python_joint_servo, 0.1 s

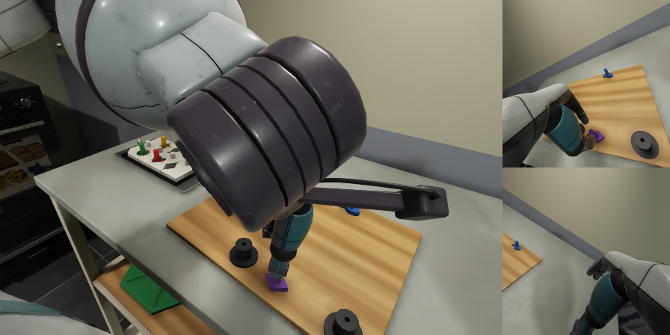R joints 10 66 83 126 80 -114 25, 383 -623 232, 1 0 -100, 94 -34 0, 119, tips 21 -14 152, 30 130 154, 6 130 155. L joints 147 -7 -91 122 81 -104 136, 431 -250 79, 0 0 -100, -99 -17 0, 13, tips 21 -35 153, 23 -81 155, 9 -54 93. Torso joints 279. Camera 175 -281 362, 83 24 -51, 29 -96 3
right.servo_j([0.169, 1.159, 1.456, 2.199, 1.395, -1.992, 0.436])
right.gripper.move(0.119)
right.move_thumb(0.021, -0.014, 0.152)
right.move_index(0.030, 0.130, 0.154)
right.move_middle(0.006, 0.130, 0.155)
left.servo_j([2.566, -0.117, -1.584, 2.121, 1.406, -1.813, 2.369])
left.gripper.move(0.013)
left.move_thumb(0.021, -0.035, 0.153)
left.move_index(0.023, -0.081, 0.155)
left.move_middle(0.009, -0.054, 0.093)
torso.move(0.279)

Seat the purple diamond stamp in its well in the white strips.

left.servo_j([2.565, -0.123, -1.599, 2.125, 1.400, -1.802, 2.380])
left.gripper.move(0.012)
